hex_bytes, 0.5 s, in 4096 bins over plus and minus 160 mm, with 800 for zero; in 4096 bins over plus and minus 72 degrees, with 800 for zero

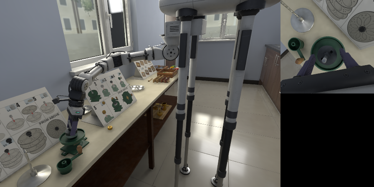R -358 412 642, -29 94 -20, -55 0 83, 72. Base. Camera 515, -2 36 93, 100 6 0

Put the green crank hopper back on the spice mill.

99C7284D97EB802838453800800800
